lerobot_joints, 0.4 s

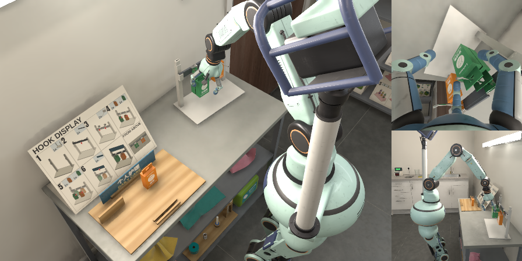R joints 29 31 107 10 24 -16, 476 -257 172, 23 -9 -97, 90 -36 24, 90, tips 0 -53 147, 46 26 146, -45 27 146. Torso joints 315. Base. Camera -49 792 1264, 32 -56 -77, -89 -46 -3
{"j1.pos": 29.0, "j2.pos": 31.2, "j3.pos": 107.1, "j4.pos": 10.2, "j5.pos": 23.9, "j6.pos": -15.7, "grip.pos": 63, "thumb_x.pos": 0.0, "thumb_y.pos": -53.2, "thumb_z.pos": 146.5, "index_x.pos": 45.8, "index_y.pos": 26.4, "index_z.pos": 146.4, "middle_x.pos": -45.5, "middle_y.pos": 26.6, "middle_z.pos": 146.3, "t1.pos": 314.6, "forward.pos": 0.0, "left.pos": 0.0, "turn_left.pos": 0.0}

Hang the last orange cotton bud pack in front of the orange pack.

{"j1.pos": 26.8, "j2.pos": 20.4, "j3.pos": 118.1, "j4.pos": 9.1, "j5.pos": 23.6, "j6.pos": -12.8, "grip.pos": 58, "thumb_x.pos": 0.0, "thumb_y.pos": -49.3, "thumb_z.pos": 146.5, "index_x.pos": 42.1, "index_y.pos": 24.2, "index_z.pos": 146.4, "middle_x.pos": -41.9, "middle_y.pos": 24.3, "middle_z.pos": 146.2, "t1.pos": 314.6, "forward.pos": 0.0, "left.pos": 0.0, "turn_left.pos": 0.0}
